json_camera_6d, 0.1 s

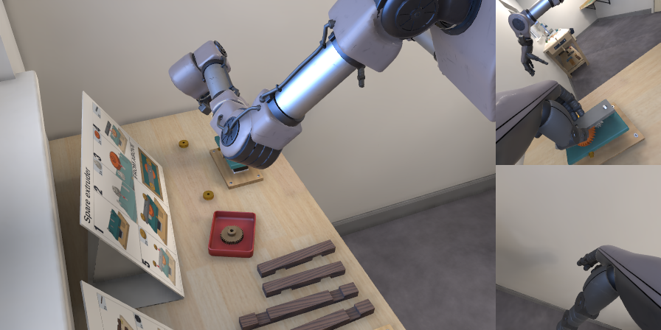R 315 -272 1470, 0 76 65, -20 -64 75, 96, tips 15 -12 123, 26 105 124, 5 106 125, -16 106 122, -40 102 103. L -31 -74 1268, 1 76 65, -93 24 -28, 21, tips 14 -28 124, 22 -63 125, 5 -63 125, -12 -42 56, -28 -40 51. Base. Camera 1720, 0 -76 -65
{"right": {"position": [0.315, -0.272, 1.470], "rotation": [-0.980, 0.128, -0.152, -0.199, -0.637, 0.745], "gripper": 0.096, "thumb": [0.015, -0.012, 0.123], "index": [0.026, 0.105, 0.124], "middle": [0.005, 0.106, 0.125], "ring": [-0.016, 0.106, 0.122], "little": [-0.040, 0.102, 0.103]}, "left": {"position": [-0.031, -0.074, 1.268], "rotation": [0.370, 0.601, -0.709, -0.929, 0.243, -0.279], "gripper": 0.021, "thumb": [0.014, -0.028, 0.124], "index": [0.022, -0.063, 0.125], "middle": [0.005, -0.063, 0.125], "ring": [-0.012, -0.042, 0.056], "little": [-0.028, -0.040, 0.051]}, "base": [0.000, 0.000, 0.000]}

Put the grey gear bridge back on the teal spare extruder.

{"right": {"position": [0.315, -0.272, 1.470], "rotation": [-0.980, 0.128, -0.152, -0.199, -0.637, 0.745], "gripper": 0.096, "thumb": [0.015, -0.012, 0.123], "index": [0.026, 0.105, 0.124], "middle": [0.005, 0.106, 0.125], "ring": [-0.016, 0.106, 0.122], "little": [-0.040, 0.102, 0.103]}, "left": {"position": [-0.031, -0.073, 1.269], "rotation": [0.370, 0.601, -0.709, -0.929, 0.243, -0.279], "gripper": 0.015, "thumb": [0.015, -0.029, 0.124], "index": [0.022, -0.063, 0.125], "middle": [0.005, -0.063, 0.125], "ring": [-0.012, -0.042, 0.056], "little": [-0.027, -0.040, 0.051]}, "base": [0.000, 0.000, 0.000]}
